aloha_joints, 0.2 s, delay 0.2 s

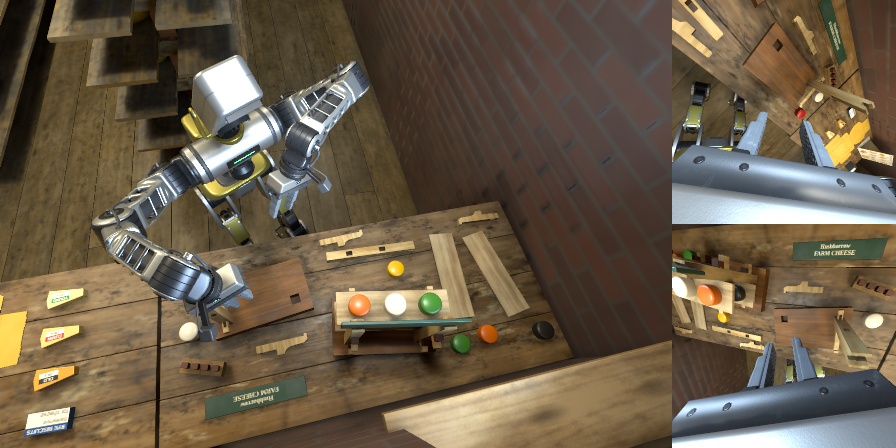R joints 133 31 -107 50 -54 106 36, 519 -242 399, 13 26 -96, -19 -94 -28, 24. L joints 139 20 -100 86 142 -75 75, 379 -38 371, 6 -43 -90, 13 -89 44, 46. Torso joints 347. Base. Camera 760 -210 1119, -31 31 -90, 64 77 4
[2.421, 0.343, -1.743, 1.508, 2.478, -1.317, 1.308, 0.42, 2.317, 0.547, -1.859, 0.865, -0.943, 1.844, 0.622, 0.22, 0.347, 0.000, 0.000, 0.000]

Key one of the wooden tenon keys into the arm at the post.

[2.416, 0.334, -1.745, 1.496, 2.477, -1.318, 1.305, 0.42, 2.313, 0.549, -1.860, 0.859, -0.945, 1.843, 0.615, 0.22, 0.347, 0.018, -0.001, -0.041]
